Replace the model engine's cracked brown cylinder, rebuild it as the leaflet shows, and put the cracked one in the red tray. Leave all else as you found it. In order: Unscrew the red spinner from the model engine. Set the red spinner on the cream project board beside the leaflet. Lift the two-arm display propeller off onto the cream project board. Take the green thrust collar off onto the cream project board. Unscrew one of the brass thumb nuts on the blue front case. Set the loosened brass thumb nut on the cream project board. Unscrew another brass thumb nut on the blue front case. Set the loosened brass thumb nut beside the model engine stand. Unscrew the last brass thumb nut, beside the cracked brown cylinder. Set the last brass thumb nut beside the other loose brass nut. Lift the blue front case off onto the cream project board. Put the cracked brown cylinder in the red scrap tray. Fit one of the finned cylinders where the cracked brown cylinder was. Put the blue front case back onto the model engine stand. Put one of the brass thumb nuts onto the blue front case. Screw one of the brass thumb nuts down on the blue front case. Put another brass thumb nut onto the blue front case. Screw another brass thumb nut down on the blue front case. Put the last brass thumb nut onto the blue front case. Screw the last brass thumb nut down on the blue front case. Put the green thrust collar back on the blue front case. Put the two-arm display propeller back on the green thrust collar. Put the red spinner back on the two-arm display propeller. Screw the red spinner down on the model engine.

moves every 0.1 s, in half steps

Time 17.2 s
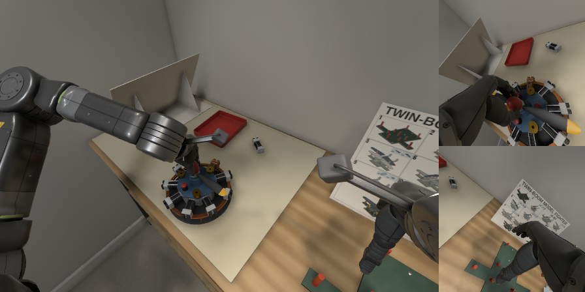C543 R553581284500600500567500575096t515488623i521606624m504606625r487607622l472604602e553572199 L470603342500600500517500401023t514473624i524435625m506436625r490457556l478458551e400543341

L501498498500388500500e587454444
L500498500500392500500t504491498i499505499m500504498e580470451
L500498500502410501500t501497500i500501500m500501500e563478458
L500498500500440500500t500501500i500499500m500499500
L500498500500488500500t500502500i500499500m500499500e513492487
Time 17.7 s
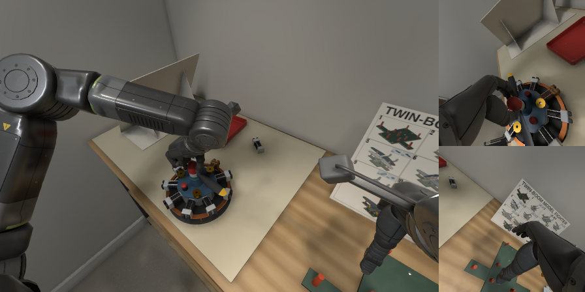C543 R553581284500600500566500575096t515488623i521606624m504606625r487607622l472604602e553572199 L470603342500600500583500444025t513474624i524433625m506434626r490457556l478458551e416535330

L498500499500536500500t501502500i500498500m500499500
L498498499500576500500t501503500i500498500m500499500
L497498500500598500500t501504500i500495500m500494500r500501502l500501501
L497498500500608500500m500493499r500502504l501502503
L497498500500612500500t501502500r500503505l501502505
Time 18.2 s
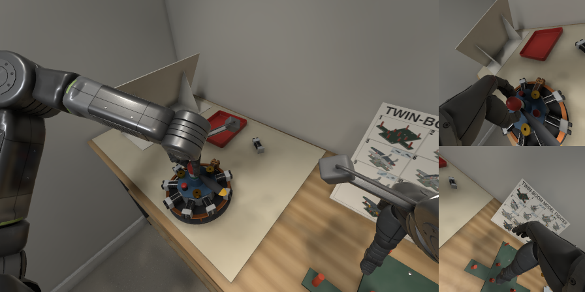C543 R553581284500600500567500575096t515488623i521606624m504606625r487607622l472604602e553572199 L471603342500600500535500406035t514479624i524428625m506428625r490458558l478459552e404535333

L497498500500610500500m500499500r500501506
L497498500500610500500e396540538
L497498498500610500500r500500504l500500502
L497498498500610500500r500500502e402560530
L497500500498608499500r500500502l500500502
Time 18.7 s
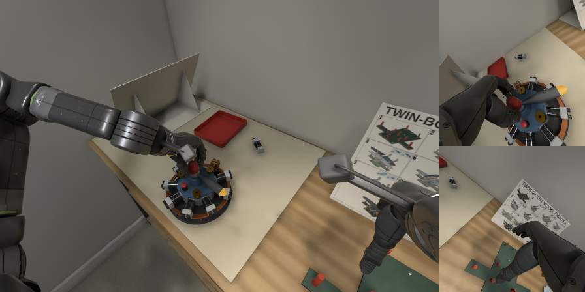C543 R553581284500600500566500575096t515488623i521606624m504606625r487607622l472604602e553572199 L470603342499600500442500419037t515479624i524427625m506427625r490460565l479461557e380545342

L497498500498606499500l500500502e428564520
L497498500498600499500
L498498499500598500500i499500500
L500500500500596500500e496574528
L500498500500598500500e516578531
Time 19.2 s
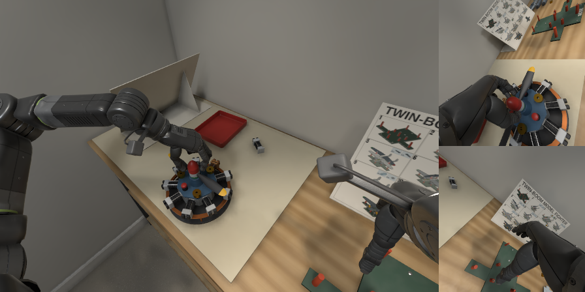C543 R552581284500600500567500575096t515488623i521606624m504606625r487607622l472604602e553572199 L470603342499600500400500493037t515479624i524427625m506427625r490459566l478461559e369561347

L499500502500602500500t500495500i500505500m500505500
L498500499500606500500
L500498497498600499500i500505500m500505500
L500498497498582499500t500496500i500505500m500505500
L500498497501540498500t500501500i500505500m500505500
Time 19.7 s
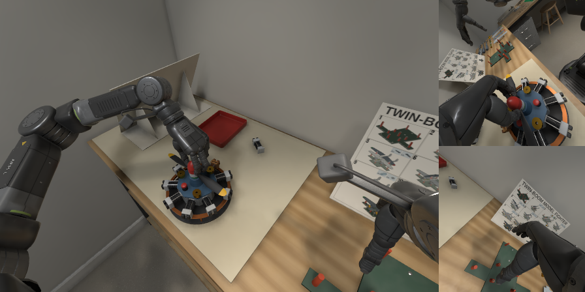C543 R553581284500600500566500575096t515488623i521606624m504606625r487607622l472604602e553572199 L470603342500600499428500569027t515475624i524433626m506433625r490459566l478461559e381572353

L498498499503492500500i501500500m500505500e494492498
L496498499502446501500t500495499i500502499m500501499
L496498499500412500500t501489498i499505499m500503498r500500497l501500498
L496498499500398500500t502485497i499507498m500506497e440476483
L498498499501396498500r500500497l501499497
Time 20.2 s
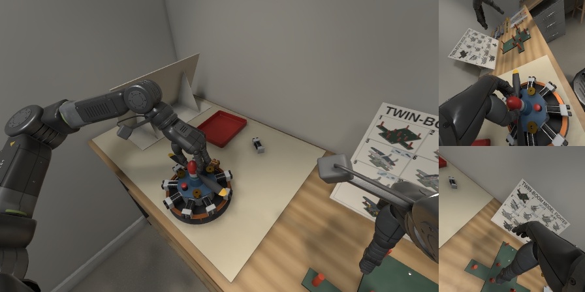C543 R552581284500600500567500575096t515488623i521606624m504606625r487607622l472604602e553572199 L470603342499600500405499531024t514473624i524434626m506435625r490459564l479461558e372569350

L500498497501398498500t503487497i499508498m500508497r500500497
L500498497501398498500l500500498
L500498497501398498500r500500497l500500498e513456490
L500498497500396500500l500500498
L500498497500394500500r500499497l500499498e558438487
